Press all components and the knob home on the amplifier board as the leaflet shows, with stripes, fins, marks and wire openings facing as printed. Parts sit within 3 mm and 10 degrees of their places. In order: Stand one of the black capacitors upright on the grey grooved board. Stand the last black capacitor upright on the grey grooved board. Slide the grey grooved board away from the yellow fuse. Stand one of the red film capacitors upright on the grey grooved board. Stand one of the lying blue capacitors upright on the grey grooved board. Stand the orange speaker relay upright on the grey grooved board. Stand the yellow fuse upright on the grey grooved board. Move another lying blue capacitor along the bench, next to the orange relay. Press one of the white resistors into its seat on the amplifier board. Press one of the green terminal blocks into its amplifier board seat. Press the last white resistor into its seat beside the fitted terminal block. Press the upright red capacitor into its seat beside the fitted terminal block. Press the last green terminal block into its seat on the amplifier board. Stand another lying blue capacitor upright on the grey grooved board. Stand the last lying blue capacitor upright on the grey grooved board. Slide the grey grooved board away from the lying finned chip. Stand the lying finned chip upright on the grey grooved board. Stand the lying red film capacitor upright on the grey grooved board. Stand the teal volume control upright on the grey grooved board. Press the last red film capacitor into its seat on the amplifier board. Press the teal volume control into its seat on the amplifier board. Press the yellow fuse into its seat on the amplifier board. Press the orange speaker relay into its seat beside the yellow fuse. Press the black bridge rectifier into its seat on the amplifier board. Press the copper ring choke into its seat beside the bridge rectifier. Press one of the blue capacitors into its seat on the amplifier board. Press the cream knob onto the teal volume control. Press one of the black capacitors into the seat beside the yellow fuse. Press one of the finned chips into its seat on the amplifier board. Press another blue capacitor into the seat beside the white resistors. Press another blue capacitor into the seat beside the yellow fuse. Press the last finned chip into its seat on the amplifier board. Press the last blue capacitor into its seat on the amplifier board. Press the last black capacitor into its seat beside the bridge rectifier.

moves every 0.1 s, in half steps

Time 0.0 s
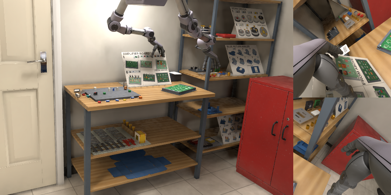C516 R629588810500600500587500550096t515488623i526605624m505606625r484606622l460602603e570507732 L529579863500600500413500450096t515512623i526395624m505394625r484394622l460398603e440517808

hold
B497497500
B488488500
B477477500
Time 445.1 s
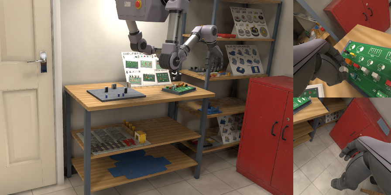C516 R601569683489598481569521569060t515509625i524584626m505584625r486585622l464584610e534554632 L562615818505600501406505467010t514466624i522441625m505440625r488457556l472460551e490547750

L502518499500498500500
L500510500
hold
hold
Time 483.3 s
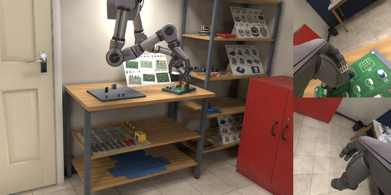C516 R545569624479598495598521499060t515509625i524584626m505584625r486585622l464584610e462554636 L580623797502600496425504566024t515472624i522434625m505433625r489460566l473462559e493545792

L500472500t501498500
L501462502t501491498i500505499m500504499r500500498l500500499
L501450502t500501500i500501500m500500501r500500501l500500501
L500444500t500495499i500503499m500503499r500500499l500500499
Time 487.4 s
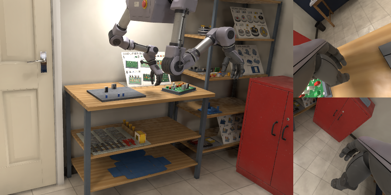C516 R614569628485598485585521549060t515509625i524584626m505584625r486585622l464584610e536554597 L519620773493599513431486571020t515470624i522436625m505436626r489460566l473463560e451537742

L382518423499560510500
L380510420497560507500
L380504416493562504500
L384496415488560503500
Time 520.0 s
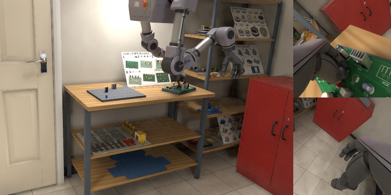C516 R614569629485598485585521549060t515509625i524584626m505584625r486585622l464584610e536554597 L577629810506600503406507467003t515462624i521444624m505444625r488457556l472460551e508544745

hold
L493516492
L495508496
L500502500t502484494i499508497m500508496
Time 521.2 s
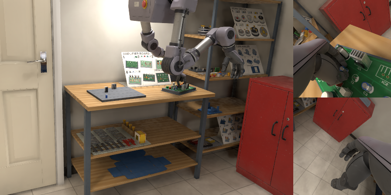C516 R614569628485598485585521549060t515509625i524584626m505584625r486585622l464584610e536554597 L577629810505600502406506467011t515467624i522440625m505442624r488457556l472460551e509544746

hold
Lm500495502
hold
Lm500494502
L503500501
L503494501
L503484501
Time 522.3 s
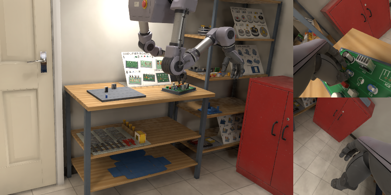C516 R614569628485598485585521549060t515509625i524584626m505584625r486585622l464584610e536554597 L576622810505600502406505466013t515467624i522440625m505438625r488458558l472461553e503545745

L491500508r500501505l500502505
Lr500501505l500501504
Li500499500r500501504l500500503
Lt500499500m500501500r500501504l500500503
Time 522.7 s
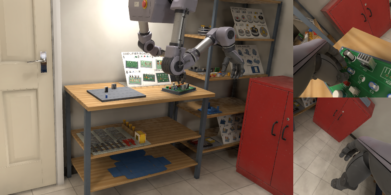C516 R614569628485598485585521549060t515509625i524584626m505584625r486585622l464584610e536554597 L575622811505600502406505466014t515468624i522439625m505438625r489459564l473462558e503545745

Lt500496500i500503500m500504500
Lm500504500l500500501
Lt500496500m500505500
Lt500497500i500503500m500505500
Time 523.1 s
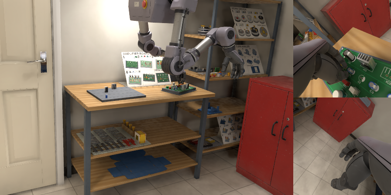C516 R614569628485598485585521549060t515509625i524584626m505584625r486585622l464584610e536554597 L575622811505600502406505466006t515463624i521442625m505443625r489460566l473462560e503545745

Lt500497500i500503500m500505500
Lt500497500i500503500m500505500
Lt500497500i500503500
Lt500496500i500503500
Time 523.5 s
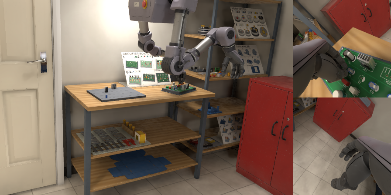C516 R614569628485598485585521549060t515509625i524584626m505584625r486585622l464584610e536554597 L575622811505600502406505466000t515460624i521446625m505449625r489460566l473462560e503545745

L500504500i500504500m500501500
L500510500t500499500i500500501
L499512498t501493498i500503499m500504498r500500499l500500499
L499512498t502485494i499507497m500508496r500500497l500500497
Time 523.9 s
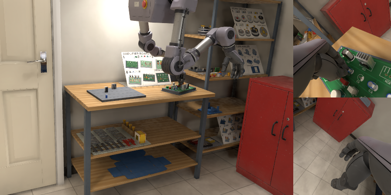C516 R614569628485598485585521549060t515509625i524584626m505584625r486585622l464584610e536554597 L575624811505600501406505467000t515458624i521447625m505450625r489460566l473462559e504545745

L496512498t503477490i499512495m500511494
L498512497t502485494i499507497m500507496r500500497l500500497
L494516494t501495498i500503499m500502499r500500497l500500498
L493518492t500499499i500500499m500499500r500500497l500500498
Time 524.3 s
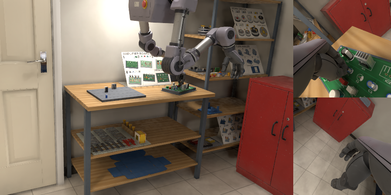C516 R614569629485598485585521549060t515509625i524584626m505584625r486585622l464584610e536554597 L576625811506600502406506467000t515457624i521448625m505451624r489460562l473462556e504545745

L492520491i500499500r500500497l500500498
L488524488t500498499i500500501r500499498l500499498
Li500500501l500499499
L488520488m500501500r500499500l500499500
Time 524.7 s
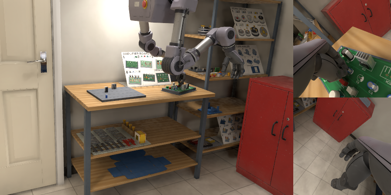C516 R614569629485598485585521549060t515509625i524584626m505584625r486585622l464584610e536554597 L576625811507600502406507466000t515458624i521448625m505450624r488459559l473461554e504545745

L491500493i500499500r500500501l500500501
L496482498
L502478503
hold
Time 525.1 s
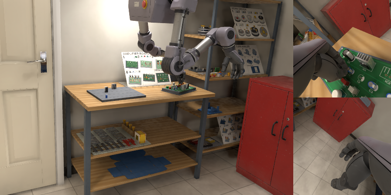C516 R614569628485598485585521549060t515509625i524584626m505584625r486585622l464584610e536554597 L575622811505600502406506466000t515458624i521447625m505450625r488459560l473461554e503545745

hold
Li500502499
hold
hold
L500482500t500499500i500501500m500499500r500500501l500500501
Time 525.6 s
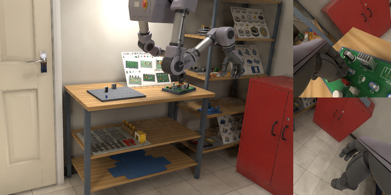C516 R614569628485598485585521549060t515509625i524584626m505584625r486585622l464584610e536554597 L575622811505600502406505466000t515458624i521447625m505450625r488459560l473461554e503545745

L499464498t500506501i501494501m500492501r500500503l500501502
L491448501501502502500t499514501i501488501m500485501r500501505l500501504
L480448498499504503500t499516500i501486500m500484500r500501505l500501504
L461470497499508505500t500511500
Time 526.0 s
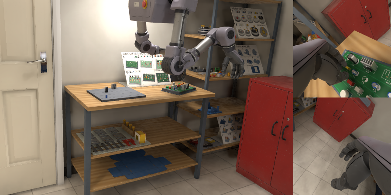C516 R614569628485598485585521549060t515509625i524584626m505584625r486585622l464584610e536554597 L574614811504600502406505467013t514467624i522439626m505440626r489460564l473462558e496546745

L442502493499512510500
L422524490500518512500
L407532488500522512500
L387536486498526513500
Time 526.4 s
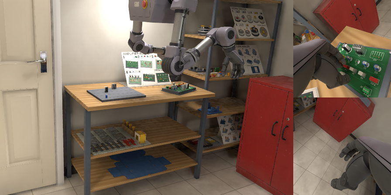C516 R614569628485598485585521549060t515509625i524584626m505584625r486585622l464584610e536554597 L561615809498600502403498477027t515474624i522432625m505432625r489460566l473463559e484545747

L375538481497530514500
L364536479497532514500
L358530477497534514500
L358522477496536512500
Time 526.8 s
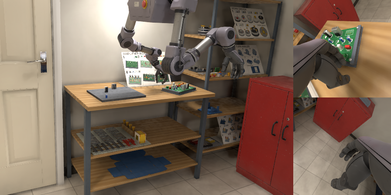C516 R614569628485598485585521549060t515509625i524584626m505584625r486585622l464584610e536554597 L531622804487599502401487502028t515475624i522432625m505432625r489460566l473463559e465539749

L355516475494538510500
L355508472495538508500
L353502471494540506500
L353494471493542504500
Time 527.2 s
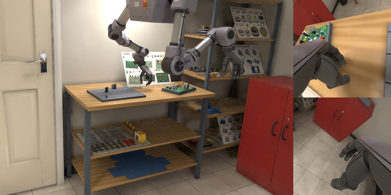C516 R614569628485598485585521549060t515509625i524584626m505584625r486585622l464584610e536554597 L504625798483598503405482526028t515475624i522432625m505432625r489460566l473463559e447526753

L356486469491542501500
L358476468490546499500
L361470469490548494500
L372464469489548490500
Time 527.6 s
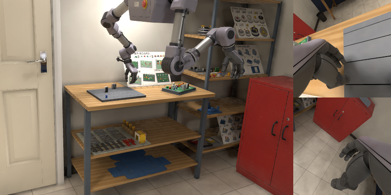C516 R614569628485598485585521549060t515509625i524584626m505584625r486585622l464584610e536554597 L471620790485599504421486559028t515475624i522432625m505432625r489460566l473463559e436507760

L388460471490546487500
L413462475492540486500
L435472481492534486500
L457490486493526488500
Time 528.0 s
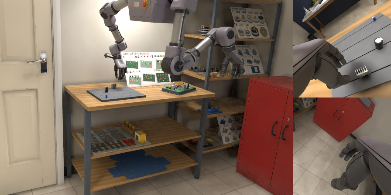C516 R614569628485598485585521549060t515509625i524584626m505584625r486585622l464584610e536554597 L453613784495600502440496580028t515475624i522432625m505432625r489460566l473463559e434495765

L472504489495518491500
L487514494498508497500
L495516499
L500512500500500500500
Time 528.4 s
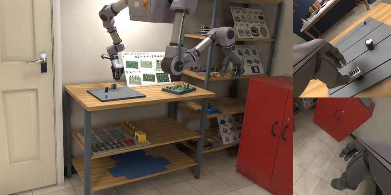C516 R614569628485598485585521549060t515509625i524584626m505584625r486585622l464584610e536554597 L449615783500600500447500585028t515475624i522432625m505432625r489460566l473463559e434500762

hold
hold
hold
L491520496
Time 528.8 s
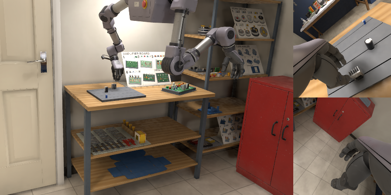C516 R614569628485598485585521549060t515509625i524584626m505584625r486585622l464584610e536554597 L449616783500600500447500585028t515475624i522432625m505432625r489460566l473463559e434500762

L483538491
L484544489
L489536493
L495526499
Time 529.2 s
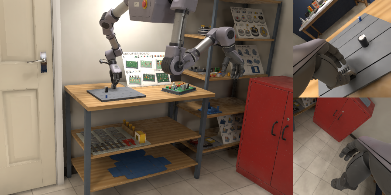C516 R614569628485598485585521549060t515509625i524584626m505584625r486585622l464584610e536554597 L446624781500600500447500585028t515475624i522432625m505432625r489460566l473463559e435511756

L499518498
L500510500
hold
L500502500
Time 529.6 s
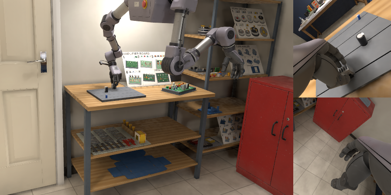C516 R614569628485598485585521549060t515509625i524584626m505584625r486585622l464584610e536554597 L446626781500600500447500585028t515475624i522432625m505432625r489460566l473463559e436514755

Lt500498500i500501500m500501500
Lt500494500i500504500m500505500
Li500504500
Lt500495500i500505500m500505500
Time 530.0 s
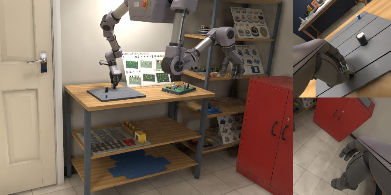C516 R614569628485598485585521549060t515509625i524584626m505584625r486585622l464584610e536554597 L446626781500600500447500585018t515470624i522435625m505437625r489460566l473463559e436514755

Lt500496500i500505500m500505500
Lt500496500i500505500m500505500
Lt500499500i500501500m500501500
Lt501489496i500504498m500504497r500500499l500500499
Lt503478492i499509496m500509495r500500497l500500497
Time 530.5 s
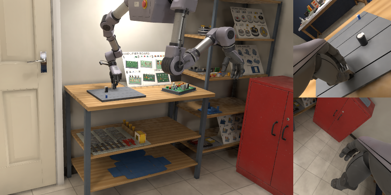C516 R614569628485598485585521549060t515509625i524584626m505584625r486585622l464584610e536554597 L446626781500600500447500585015t515468625i522438625m505439625r489460566l473463559e436514755

Lt503471488i499513495m500513494
Lt503473489i499514495m500513494r500500497l500500497
Lt503474489r500500497l500500498
Lr500500497l500500498
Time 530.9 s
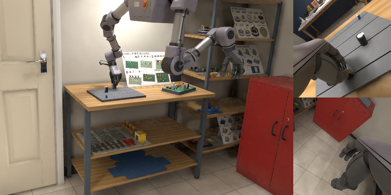C516 R614569628485598485585521549060t515509625i524584626m505584625r486585622l464584610e536554597 L446626781500600500447500585012t514466624i522439625m505439625r489460563l473463556e436514755

Lr500500497l500500498
hold
L500498500r500499497l500499498
L498492501
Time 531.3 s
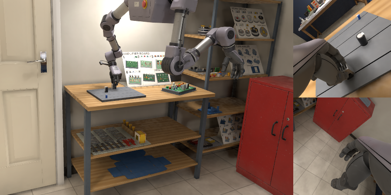C516 R614569628485598485585521549060t515509625i524584626m505584625r486585622l464584610e536554597 L446626781500600500447500585012t515466624i522438625m505439625r489460559l473462553e436514755

L499486503
L499478503r500499499l500499499
L500472500
L500466500
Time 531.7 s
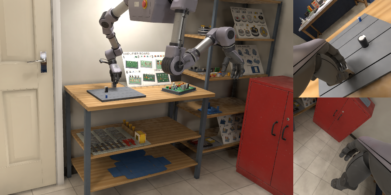C516 R614569628485598485585521549060t515509625i524584626m505584625r486585622l464584610e536554597 L446622781500600500447500585012t515466624i522438625m505439625r488458557l473461552e434508757

L503464501500498500500r500499499l500499499
L516464500
L533468497496496498500
L555486495495494496500
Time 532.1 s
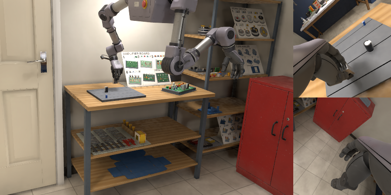C516 R614569628485598485585521549060t515509625i524584626m505584625r486585622l464584610e536554597 L449615781500600500446500584012t515466624i522438625m505439625r488457556l472460551e433498763

L573504494493492497500
L595518495493492497500
L612522496496492498500
L627522499496492498500
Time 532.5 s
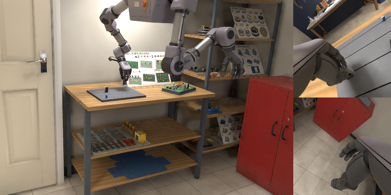C516 R614569628485598485585521549060t515509625i524584626m505584625r486585622l464584610e536554597 L468617780502600496441505581012t515466624i522438625m505439625r488457556l472460551e435506761

L640520500497492499500
L646516504497492499500
L649512504500492500500
L643504506500492500500
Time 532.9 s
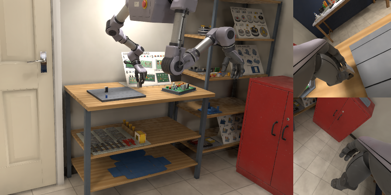C516 R614569628485598485585521549060t515509625i524584626m505584625r486585622l464584610e536554598 L498621781503600494437507577012t515466624i522438625m505439625r488457556l472460551e446524755

L643498506500494500500
L647492508503494501500
L648486507503494501500
L641480507503492501500
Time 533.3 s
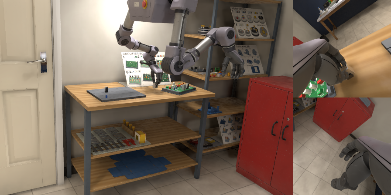C516 R614569628485598485585521549060t515509625i524584626m505584625r486585622l464584610e536554598 L528619783502600494433506574012t515466624i522438625m505439625r488457556l472460551e466538752

L640474508503492501500
L637468507505494501500
L620468506505494501500
L600470503505494501500
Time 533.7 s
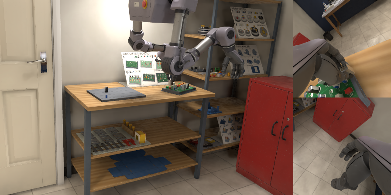C516 R614569628485598485585521549060t515509625i524584626m505584625r486585622l464584610e536554598 L556613785501600497429503571012t514466624i522438625m505439625r488457556l472460551e488543750

L584474504503494501500
L567484502503496501500
L547498500503496501500
L523510500
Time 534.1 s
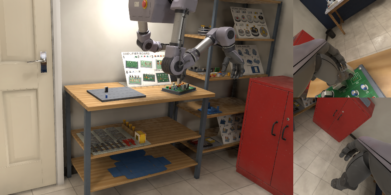C516 R614569628485598485585521549060t515509625i524584626m505584625r486585622l464584610e536554598 L570610786501600498427501568012t514466624i522438625m505439625r488457556l472460551e501543749

L507514500
L500510500
hold
hold
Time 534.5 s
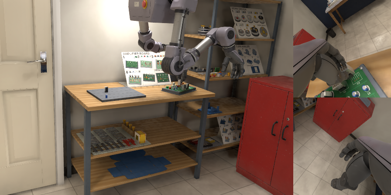C516 R614569628485598485585521549060t515509625i524584626m505584625r486585622l464584610e536554597 L571612786501600499427501568012t515466624i522438625m505439625r488457556l472460551e503543748

hold
L498510501501500497500
L498522501501498497500
L498530501499498498500
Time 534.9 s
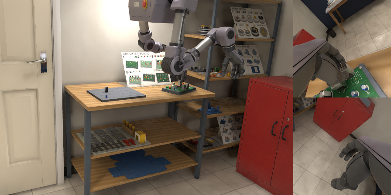C516 R614569628485598485585521549060t515509625i524584626m505584625r486585622l464584610e536554597 L571613786502600499427502568012t514466624i522438625m505439625r488457556l472460551e503543748

L501532502
L501532502
L500526500
L499518498
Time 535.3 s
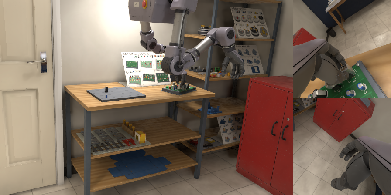C516 R614569628485598485585521549060t515509625i524584626m505584625r486585622l464584610e536554597 L571621786502600498426503567012t515466624i522438625m505439625r488457556l472460551e507542749

L500510500
L501506502
hold
L499504498
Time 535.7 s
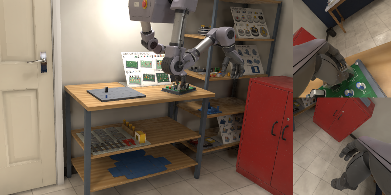C516 R614569628485598485585521549060t515509625i524584626m505584625r486585622l464584610e536554597 L571622786502600499426503567012t515466624i522438625m505439625r488457556l472460551e508542749

hold
L499506498
L497508499
L497508499
